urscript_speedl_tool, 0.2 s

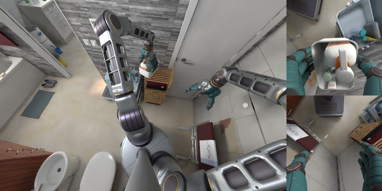R 511 805 378, 0 100 0, -56 0 83, 202, tips 0 -119 232, 37 116 235, 0 116 235, -37 116 235. L 50 854 818, 0 100 -1, -79 0 61, 159, tips 0 97 232, 37 -92 234, 0 -91 235, -37 -89 235. Camera 1923, 0 89 45, 100 0 0

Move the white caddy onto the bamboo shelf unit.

speedl(in_tool([0.000, 0.001, 0.000, 0.00, 0.00, 0.00]), a=5) # right
rq_move(0) # right
set_thumb([0.000, 0.000, 0.000]) # right
set_index([0.000, 0.000, 0.000]) # right
set_middle([0.000, 0.000, 0.000]) # right
set_ring([0.000, 0.000, 0.000]) # right
speedl(in_tool([-0.150, -0.134, -0.001, -0.01, 0.00, -0.72]), a=5) # left
rq_move(73) # left
set_thumb([0.000, 0.000, 0.000]) # left
set_index([0.000, 0.000, 0.000]) # left
set_middle([0.000, 0.000, 0.000]) # left
set_ring([0.000, 0.000, 0.000]) # left
